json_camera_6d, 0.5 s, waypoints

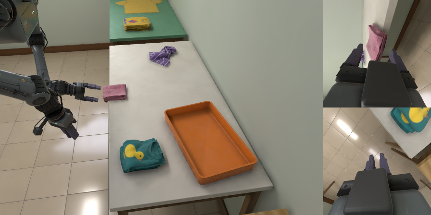R -359 109 1038, 20 65 73, 89 20 -42, 18. L -382 -81 1532, 94 14 30, -29 77 57, 79. Base. Camera 933, 0 -78 -63
{"right": {"position": [-0.359, 0.109, 1.038], "rotation": [0.417, -0.732, 0.539, 0.887, 0.198, -0.418], "gripper": 0.018}, "left": {"position": [-0.382, -0.081, 1.532], "rotation": [0.155, 0.625, -0.765, -0.294, 0.769, 0.568], "gripper": 0.079}, "base": [0.000, 0.000, 0.000]}

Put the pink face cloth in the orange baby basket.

{"right": {"position": [-0.358, 0.110, 1.038], "rotation": [0.417, -0.732, 0.539, 0.887, 0.198, -0.418], "gripper": 0.018}, "left": {"position": [-0.354, -0.063, 1.552], "rotation": [0.156, 0.626, -0.764, -0.260, 0.772, 0.579], "gripper": 0.079}, "base": [0.000, 0.000, 0.000]}
